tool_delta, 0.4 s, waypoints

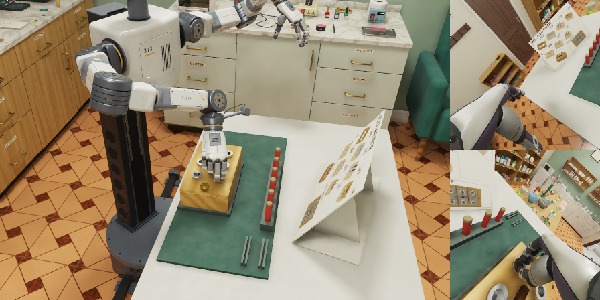R -2 835 1040, 1 100 -1, 11 -1 -99, 11, tips 14 35 124, 20 60 125, 4 61 125, -10 40 66, -22 39 59. L 253 616 1592, 0 100 0, -78 0 62, 96, tips 15 12 123, 21 -106 124, 4 -106 125, -13 -107 122, -28 -104 102. Base. Camera 1810, 1 58 81, 100 -2 0

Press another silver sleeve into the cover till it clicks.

R499499521501499499501t502500500i500501501m501498501r500500500l501500500 L501498501500500500500 B500500500
